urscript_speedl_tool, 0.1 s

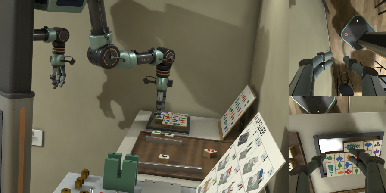R 107 473 1950, 1 100 9, 12 -9 99, 57, tips 0 -38 146, 12 36 147, -12 36 147. L -377 442 2120, 0 100 0, -25 0 -97, 25, tips 0 22 145, 12 -21 146, -12 -21 146. Base. Camera 560, 2 21 98, 100 -9 0

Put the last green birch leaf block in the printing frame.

speedl(in_tool([-0.005, -0.243, -0.024, 0.14, 0.04, 0.01]), a=5) # right
rq_move(156) # right
set_thumb([0.000, -0.035, 0.010]) # right
set_index([0.000, 0.001, 0.010]) # right
set_middle([0.000, 0.009, 0.010]) # right
speedl(in_tool([0.000, 0.000, 0.000, 0.00, 0.00, 0.00]), a=5) # left
rq_move(203) # left
set_thumb([0.000, 0.000, 0.000]) # left
set_index([0.000, 0.000, 0.000]) # left
set_middle([0.000, 0.000, 0.000]) # left
set_base([0.000, 0.000, 0.00])
